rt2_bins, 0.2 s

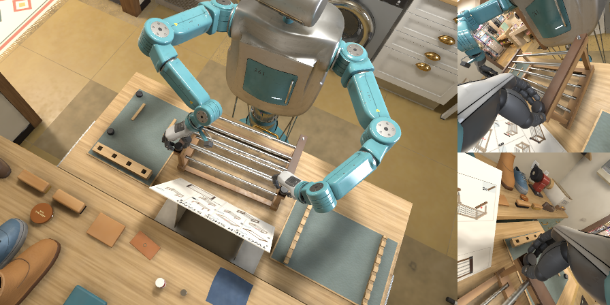R 512 -199 204, 1 0 -100, 42 -91 1, 28, tips 15 26 124, 24 69 125, 6 68 125. L 512 201 206, 0 1 -100, 43 90 1, 28, tips 15 -25 125, 24 -68 126, 7 -69 125. Base. Camera 950 121 1271, -41 -12 -90, -39 92 5

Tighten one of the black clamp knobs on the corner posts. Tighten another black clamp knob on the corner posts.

0 128 128 128 128 128 211 158 128 124 128 128 129 128 128 131 128 128 128 128 129 128 211 158 128 131 128 128 125 128 128 126 128 128 128 128
